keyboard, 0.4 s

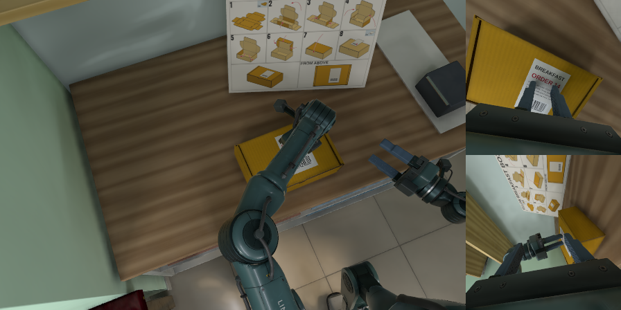R 359 813 293, -73 10 67, 7 99 -7, 80. L 168 882 340, -5 99 9, 83 -1 56, 30. Base. Camera 1793, 0 94 33, 100 0 0

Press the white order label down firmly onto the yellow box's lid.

L> d11 f8 s24
